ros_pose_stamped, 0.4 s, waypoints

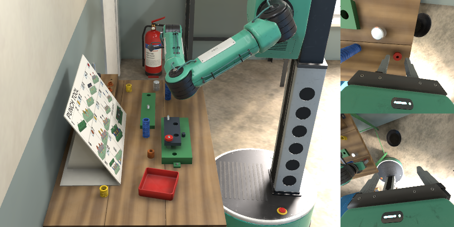R 478 -243 336, 0 0 -100, 0 -100 0, 110. L 464 27 38, 0 0 -100, -1 -100 0, 43. Base. Camera 346 1793 962, 6 -84 -53, -100 -8 2
right_pose: {position: {x: 0.4775, y: -0.2430, z: 0.3358}, orientation: {x: -1.000, y: 0.000, z: 0.001, w: 0.001}}
right_gripper: {position: 0.1100}
left_pose: {position: {x: 0.4641, y: 0.0272, z: 0.0385}, orientation: {x: -1.000, y: 0.004, z: 0.001, w: 0.001}}
left_gripper: {position: 0.0435}
base: {forward: 0.0000, left: 0.0000, turn_left: 0.000}

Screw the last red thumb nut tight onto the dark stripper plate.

right_pose: {position: {x: 0.4775, y: -0.2429, z: 0.3358}, orientation: {x: -1.000, y: 0.000, z: 0.001, w: 0.000}}
left_pose: {position: {x: 0.4638, y: 0.0269, z: 0.0151}, orientation: {x: -1.000, y: 0.004, z: 0.001, w: 0.001}}
